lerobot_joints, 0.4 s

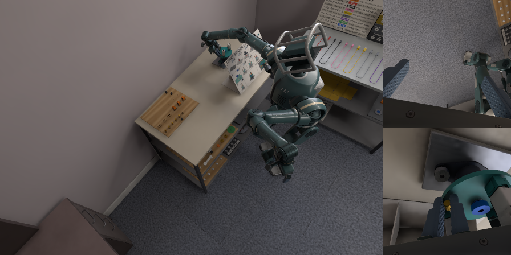R joints 94 70 -120 40 -73 100 -10, 319 -658 108, -40 17 -90, -40 -92 1, 11. L joints 104 -7 62 100 69 115 79, 314 475 379, 0 0 -100, 0 -100 0, 110. Torso joints 373. Base. Camera 650 829 1548, 2 -52 -85, -97 21 -15
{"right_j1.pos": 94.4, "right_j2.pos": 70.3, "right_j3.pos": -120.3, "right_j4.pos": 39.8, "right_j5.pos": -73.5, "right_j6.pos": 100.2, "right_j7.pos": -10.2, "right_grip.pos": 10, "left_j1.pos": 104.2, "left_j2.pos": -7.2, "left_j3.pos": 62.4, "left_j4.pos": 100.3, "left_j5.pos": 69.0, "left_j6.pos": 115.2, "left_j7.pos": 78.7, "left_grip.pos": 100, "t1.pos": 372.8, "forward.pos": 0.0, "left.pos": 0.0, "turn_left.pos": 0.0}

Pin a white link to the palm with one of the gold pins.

{"right_j1.pos": 96.5, "right_j2.pos": 73.4, "right_j3.pos": -120.3, "right_j4.pos": 45.1, "right_j5.pos": -75.2, "right_j6.pos": 100.1, "right_j7.pos": -7.8, "right_grip.pos": 6, "left_j1.pos": 104.2, "left_j2.pos": -7.2, "left_j3.pos": 62.4, "left_j4.pos": 100.3, "left_j5.pos": 69.0, "left_j6.pos": 115.2, "left_j7.pos": 78.7, "left_grip.pos": 100, "t1.pos": 372.8, "forward.pos": 0.0, "left.pos": 0.0, "turn_left.pos": 0.0}
